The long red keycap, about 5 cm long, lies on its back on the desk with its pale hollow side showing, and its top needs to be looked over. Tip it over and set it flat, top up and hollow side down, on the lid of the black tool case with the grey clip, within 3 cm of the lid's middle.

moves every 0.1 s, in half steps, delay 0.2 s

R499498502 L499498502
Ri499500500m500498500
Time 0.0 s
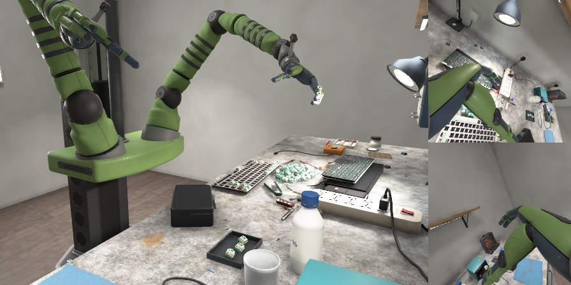C513 R449491407575546452467463413118t515472641i523610644m506610644e355438518 L558515507457542420413457524118t515527641i523390644m506390644e500451627

Ri497500500m499475497
Ri495500500m498442479
Ri494500500m500432451
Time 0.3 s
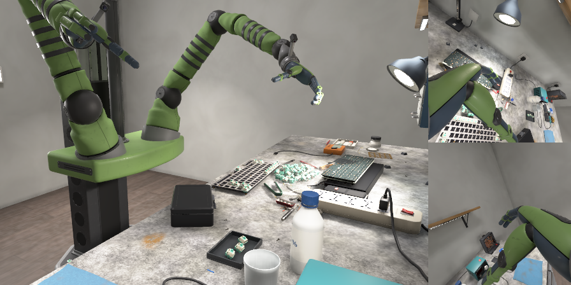C513 R449491407575546452467463413118t515472641i523610644m506609644e355438518 L558515507457542420413457524118t515527641i523390644m506390644e500451627

Ri495500500m502454449
Rm502482462
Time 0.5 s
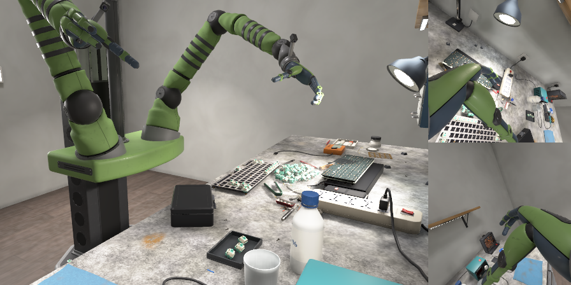C513 R449491407575546453467463413100t515472641i519610644m504565631e355438518 L558515507457542420413457524118t515527641i523390644m506390644e500451627

hold
Rm500499492
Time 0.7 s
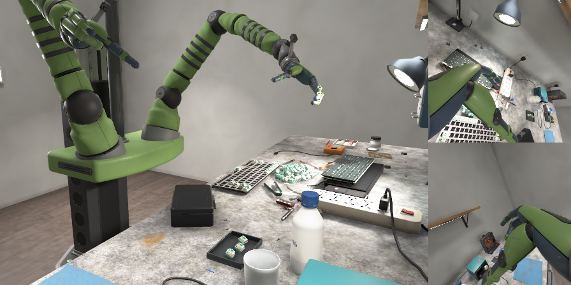C513 R449491407575546452467463413085t515472641i516610644m506536593e355438518 L558515507457542420413457524118t515527641i523390644m506390644e500451627

Rt500501500i500499500
R503504505t500506502i500494500
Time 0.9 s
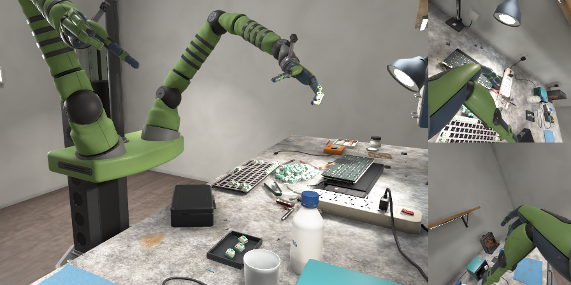C513 R449491407575546452467463413085t515472641i515610644m506534583e355438518 L558515507457542420413457524118t515527641i523390644m506390644e500451627

R514512511504502501500t500511502i500488500
R528526520507504501500t500511504i500488500
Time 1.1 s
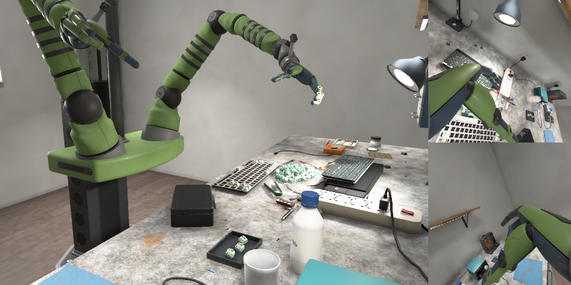C513 R449491407575546452467463413083t515473641i515610644m506534581e355438518 L558515507457542420413457524118t515527641i523390644m506390644e500451627

R540536527513506500500t500512501i500488500
R551548536514506501500t500509499i500488500
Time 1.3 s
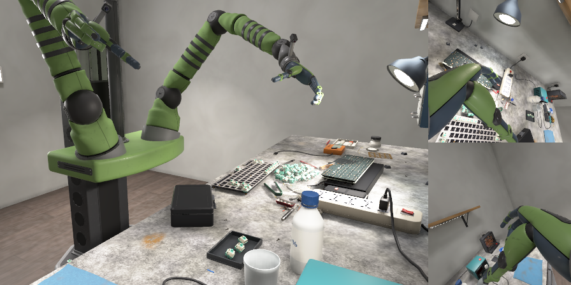C513 R450493407575546453467464413072t515481643i515601644m506534581e355438517 L558515506457542420413457524118t515527641i523390644m506390644e500451627

R560558541517508501500t500505498i500488500
R564564545519508502500t500505500i500488500
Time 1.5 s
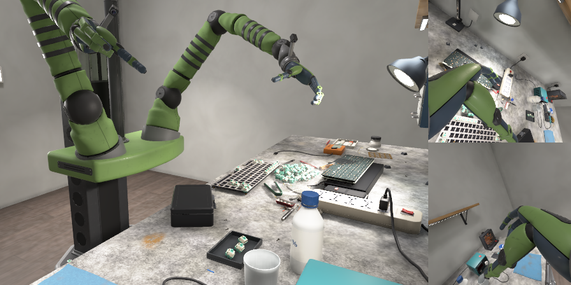C513 R454496410574548453465467412061t515488645i515594644m506534581e357438516 L558515506457542420413457524118t515527641i523390644m506390644e500451627

R569568546520510501500t500506501i500488500
R570568547520508501500t500508499i500488500
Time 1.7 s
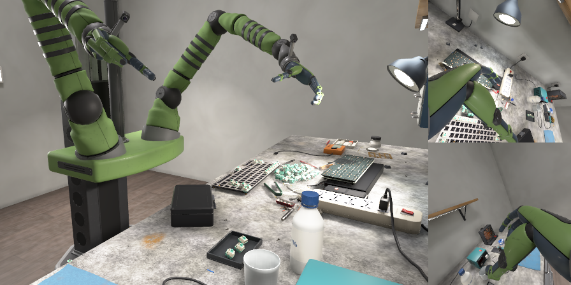C513 R459501413573551454464471411054t515491644i515586644m506534581e360438514 L558515507457542420413457524118t515527641i523390644m506390644e500451627

R572568548520508501500t500508499i500488500
R572568548520508501500t500506501i500488500
